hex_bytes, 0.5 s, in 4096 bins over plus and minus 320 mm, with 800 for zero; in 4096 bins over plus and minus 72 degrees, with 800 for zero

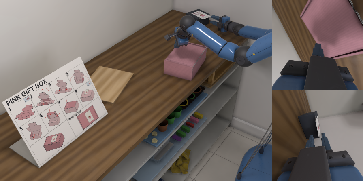R 511 1029 2198, -58 7 81, -4 -100 6, 28. L 225 960 1720, -12 85 51, 19 53 -83, 0. Base. Camera 1105, 0 59 81, 100 0 0

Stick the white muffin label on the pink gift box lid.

84480F8AA8008137FFB4C800800800800800800FF6800800800
